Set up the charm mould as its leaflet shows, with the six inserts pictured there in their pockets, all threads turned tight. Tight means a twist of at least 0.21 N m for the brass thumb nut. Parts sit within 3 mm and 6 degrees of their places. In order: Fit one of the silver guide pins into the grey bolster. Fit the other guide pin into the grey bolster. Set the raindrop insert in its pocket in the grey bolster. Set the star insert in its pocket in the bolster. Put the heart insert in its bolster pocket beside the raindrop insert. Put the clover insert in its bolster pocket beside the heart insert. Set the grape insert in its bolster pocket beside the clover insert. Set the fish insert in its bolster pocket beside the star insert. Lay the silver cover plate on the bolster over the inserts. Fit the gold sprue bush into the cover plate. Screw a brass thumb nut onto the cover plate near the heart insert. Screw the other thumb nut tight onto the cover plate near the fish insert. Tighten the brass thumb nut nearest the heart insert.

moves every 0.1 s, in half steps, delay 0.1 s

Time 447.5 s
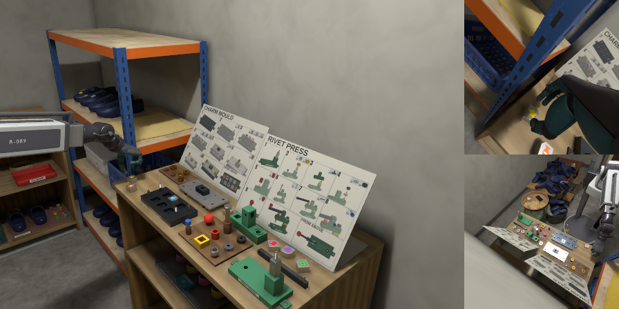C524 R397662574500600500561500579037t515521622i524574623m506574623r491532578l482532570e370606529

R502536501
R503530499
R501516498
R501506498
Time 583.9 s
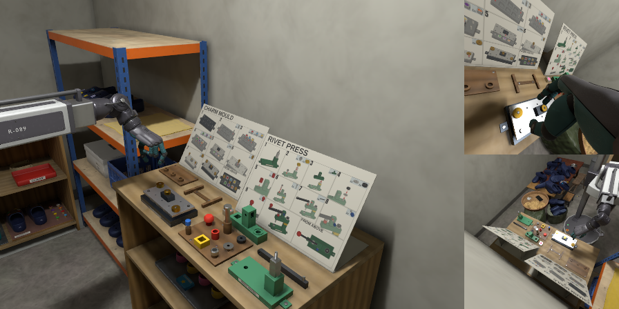C524 R431635542500600499600500492041t515519622i524576623m506575623r491531578l482532570e386586521

R513538506502440501500
R509540503503440499500
R506542502503440499500m500499500
R504544499502442501500
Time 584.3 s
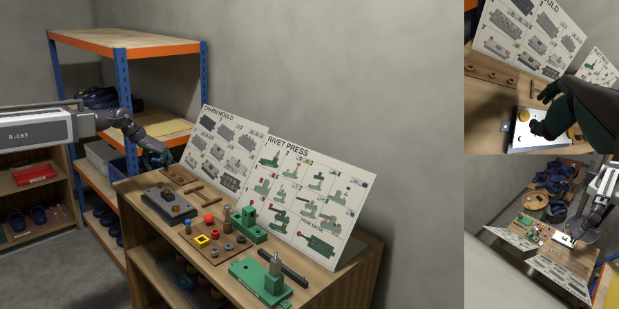C524 R433643544500600499595500531041t515519622i524576623m506576623r491531578l482532570e389591514

R504548499502444501500
R503554499502450501500
R501552498502470501500
R503544499
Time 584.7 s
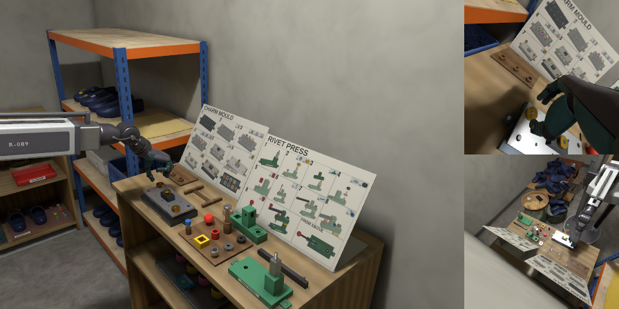C524 R433655544500600500572500569041t515519622i524576623m506575623r491531578l482532570e396602507

R501526498
R501508498
hold
hold
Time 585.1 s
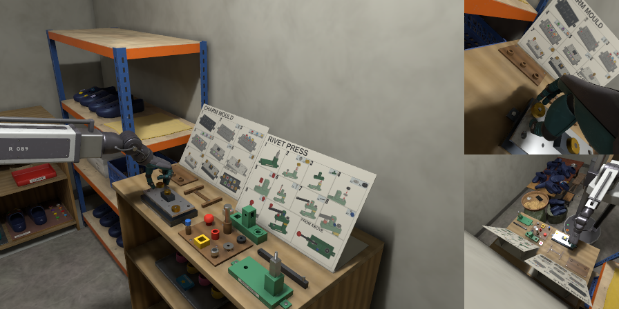C524 R433660544500600500571500570041t515519622i524576623m506575623r491531578l482532570e396604506

R502502501
hold
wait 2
Rt500503500i500493500m500497500
R500502500t500504500i500492500m500495500
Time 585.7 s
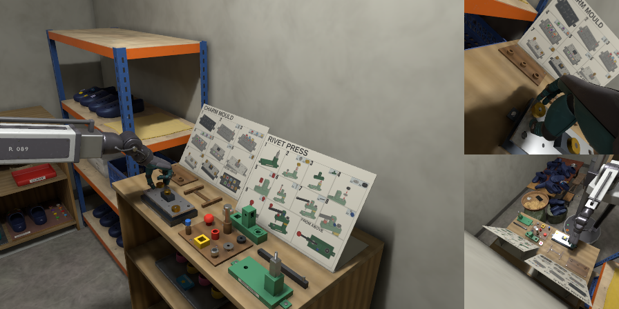C524 R433660544500600500571500570041t515519622i524575623m506575623r491531578l482532570e396605506

Rt500504500i500492499m500495500
R501500498t500504500i500492499m500495500
Rt500504500m500495500
Rt500504500i500501500m500495500
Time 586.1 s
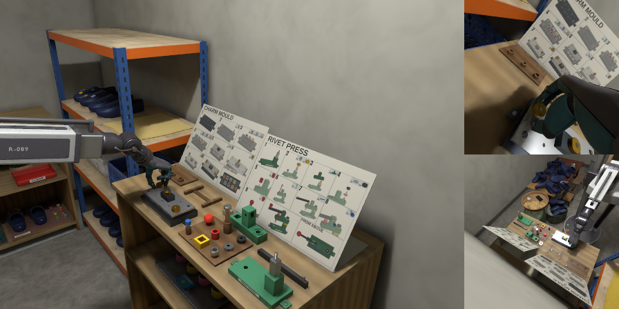C524 R433660544500600500571500570028t515524622i524567623m506569623r491531578l482532570e396605506

Rt500504500m500499500
Rt500504500m500501500
R500500500500502500500t500504500
R501500498500514500500t501508498i499495499m500493498r500500498l501500500
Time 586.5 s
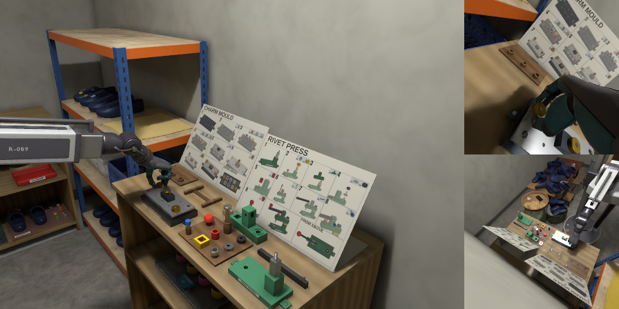C524 R433660544500600500571500570025t515528622i524568623m506569623r491531578l482532570e396605506

R501500498500528500500t501515495i499491498m499488496r500499496l502499496
R501500498500536500500t502516494i498490498m499487496r500499496
R501500498500534500500t503519493i498489498m499486495r500499496l502499496
R501500498500522500500t504521491i498488497m500484494r500499496l501499496
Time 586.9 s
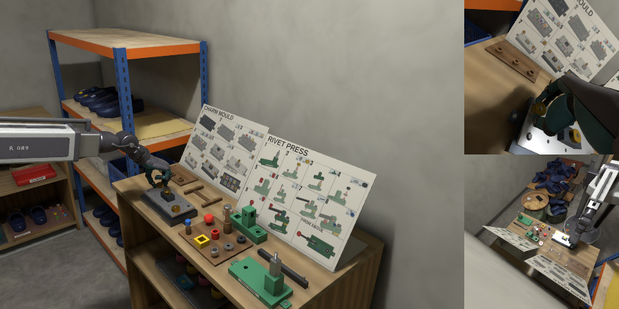C524 R433660544500600501584500554021t514531621i524566623m506568623r491530575l483531566e393605509

Rt505524490i498487497m499482493r500499496l501499496
Rt506527488i498485496m499480492r500499496l501500496
Rt506530485i497484495m499478490r500499496l501500497
R503500497498502499500r500499496
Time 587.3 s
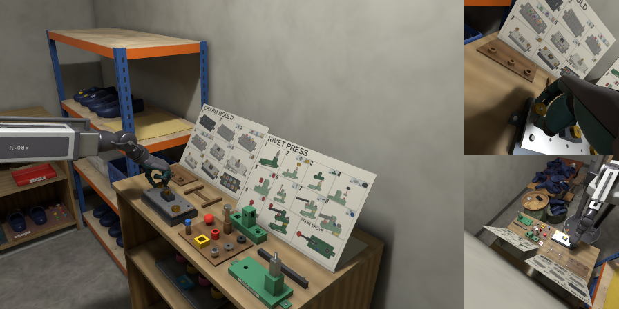C524 R433660544500600501588499548020t514531621i524565623m506568623r492529571l484530561e391605510

R501500496498516499500t506529485r500499496l500500498
R502500494499530502500t506530485r500499496
R502500494499536502500
R502500494500534500500t509529486r500500497l500501499
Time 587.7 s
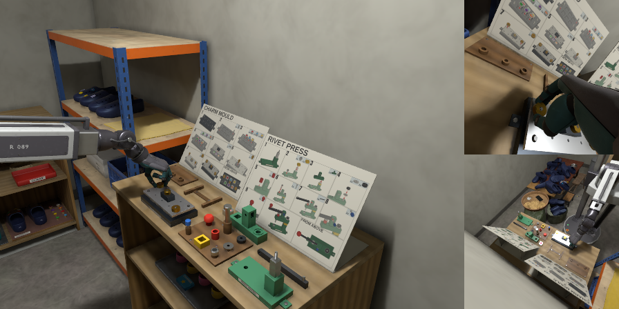C524 R433660544500600501594500535019t512532621i524564622m508568623r492528567l483530558e390605513

R502500494498522499500
hold
Rt512529485m496476489r500501498
hold
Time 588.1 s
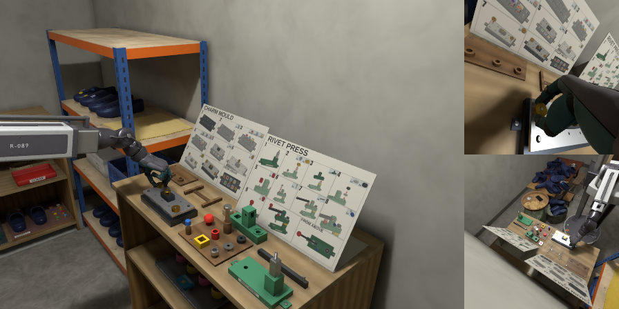C524 R433660544501600500597499523019t511532621i524563622m509569623r492528565l483531557e389605516

R501498490499504502500t513529485r500501498
R501498490500516500500
R503498492500526500500m502479490r500500498
R503498492500530500500t511528486i496483495m502481491
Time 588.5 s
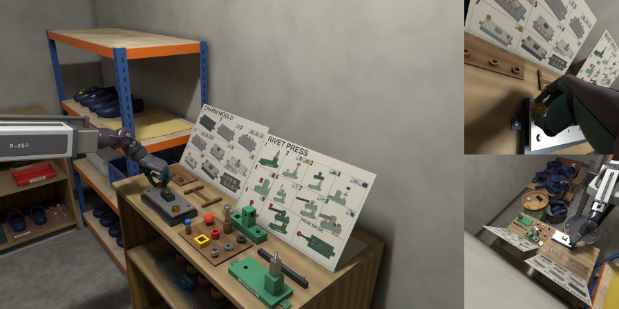C524 R433660544501600501599499514018t513533620i526565622m504566623r492529564l483531557e388605518

R503498492497530501500
R500498494497520501500
hold
hold
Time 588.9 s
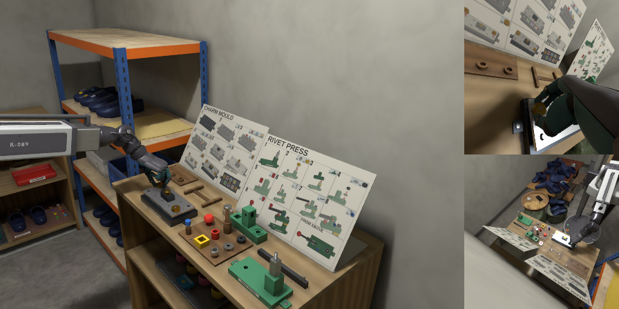C524 R433660544501600501600499502018t512533620i527564623m504567623r492529564l483531556e388605521

R501498492499498502500t511522490i496487496m501484493
R501498492499492502500t504508498i498496499m501494498r500500499
R503498492498490499500t500499500i500501500m499500500r500500501l500499500
R502496494498490499500m499500500r499500500l500500499
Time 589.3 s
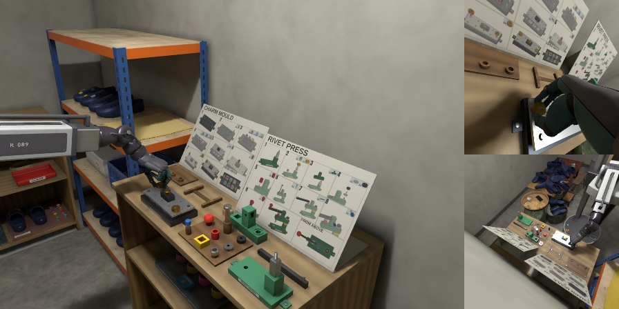C524 R433660544500600501600500507019t512532621i527565623m505568623r492529564l483531556e388605520

R502496494499488502500i499500500m499501500r500500499l500501500
R501494496500488500500t500499500i499500500r500500499l500501500
R501476496500494500500t500497500i499501500m500503500
R501454496t501491500i499505500m501506500r500500503l500499504
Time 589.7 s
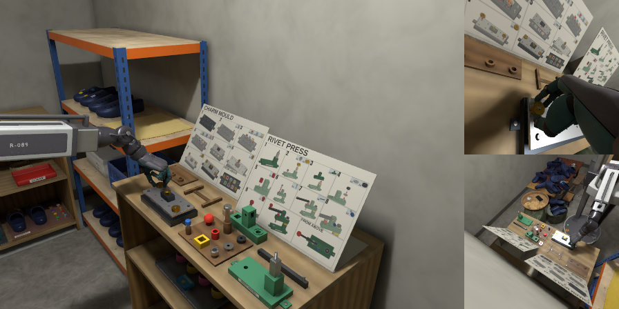C524 R432659543501600500599499515023t512530621i528569623m504569623r492529564l483531556e388604518

R503432499t502489501i497510500m502509500l501499507
R502416501t502488501i498512500m502511500r499501509l500500506
R502408501i498508500l500501509
R503410499i499503500m501503500
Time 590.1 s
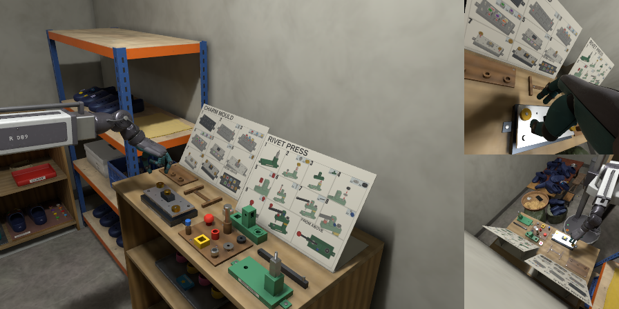C524 R432642543500600500599500515046t514518622i525579623m506580623r492529571l482531562e388593517

R503424499t501498500i499500500m500499500r500501503l500501504
R502444501r500501503l500501502
R504470501l500501502
Rr500501502l500501502
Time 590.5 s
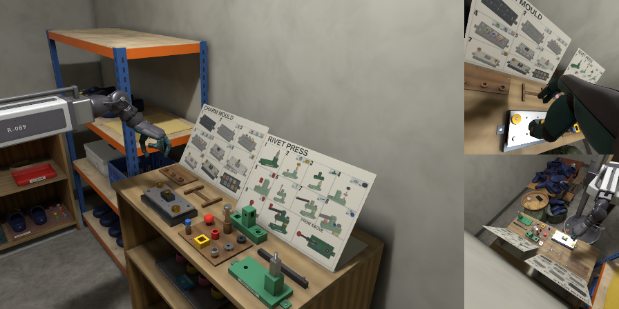C524 R432627543500600500599500515050t515515622i524580623m506580623r491531577l482532568e388578517

R503500499l500501502
hold
Rl500500502
hold
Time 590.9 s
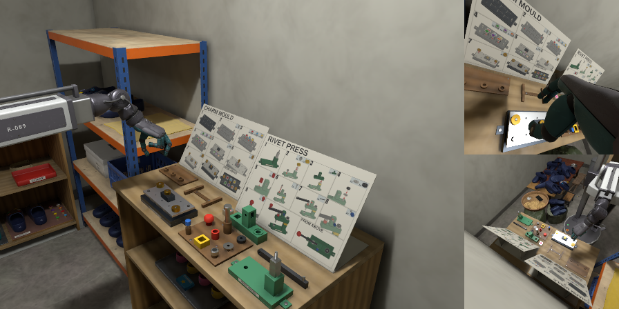C524 R432627543500600500599500515050t515515622i524580623m506580623r491531578l482532570e388578517

hold
hold
hold
hold
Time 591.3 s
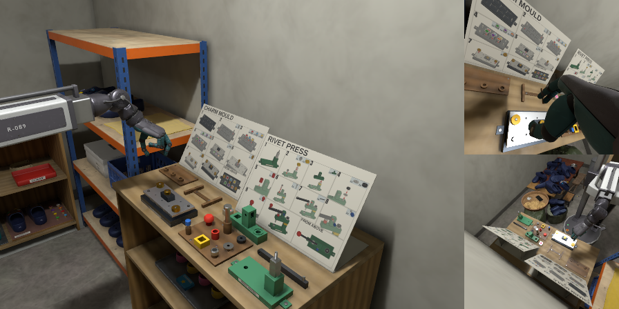C524 R432627543500600500599500515050t515515622i524580623m506580623r491531579l482532571e388578517

done
